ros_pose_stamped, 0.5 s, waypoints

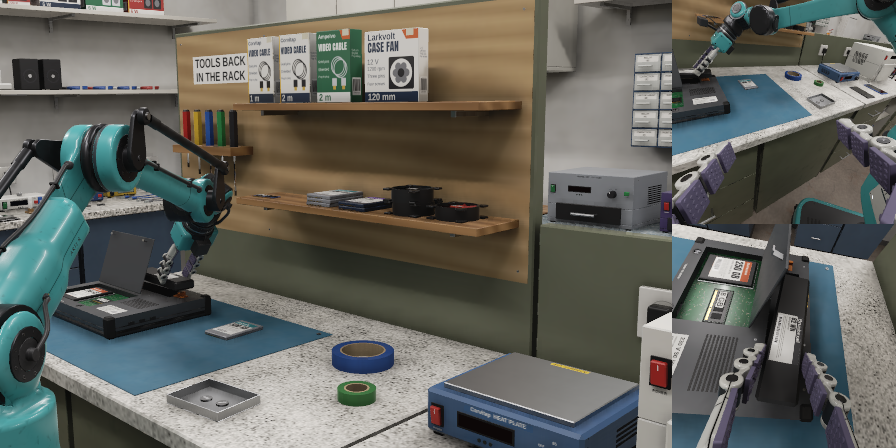R 846 -225 95, 51 43 -75, 64 -77 0, 47. L 442 111 200, 16 -93 -33, -89 -28 36, 116. Camera -830 -598 471, 99 1 -16, 1 -100 -1
right_pose: {position: {x: 0.8459, y: -0.2247, z: 0.0946}, orientation: {x: -0.879, y: -0.318, z: -0.334, w: 0.123}}
right_gripper: {position: 0.0470}
left_pose: {position: {x: 0.4420, y: 0.1108, z: 0.1998}, orientation: {x: 0.713, y: -0.395, z: 0.361, w: 0.453}}
left_gripper: {position: 0.1160}

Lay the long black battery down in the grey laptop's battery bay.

right_pose: {position: {x: 0.8774, y: -0.1953, z: 0.0835}, orientation: {x: -0.861, y: -0.356, z: -0.337, w: 0.139}}
right_gripper: {position: 0.0374}
left_pose: {position: {x: 0.4416, y: 0.1109, z: 0.1999}, orientation: {x: 0.712, y: -0.396, z: 0.362, w: 0.453}}
